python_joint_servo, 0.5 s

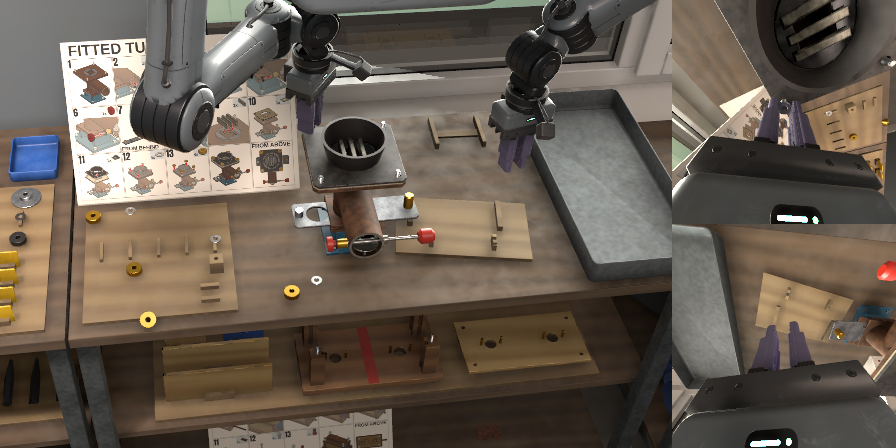R joints 17 68 -94 125 -24 -54 97, 99 -271 998, 0 0 -100, -24 97 0, 18. L joints -15 11 -33 109 -42 -90 130, 236 60 1007, 1 1 -100, -81 59 0, 18. Torso joints 735. Base. Camera -1114 289 2075, 71 -15 -69, -17 -98 4
right.servo_j([0.303, 1.195, -1.640, 2.186, -0.414, -0.942, 1.692])
right.gripper.move(0.018)
left.servo_j([-0.256, 0.191, -0.575, 1.895, -0.729, -1.573, 2.269])
left.gripper.move(0.018)
torso.move(0.735)
base.move(0.000, 0.000, 0.000)

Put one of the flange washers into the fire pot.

left.servo_j([-0.243, 0.204, -0.594, 1.877, -0.720, -1.551, 2.281])
left.gripper.move(0.000)
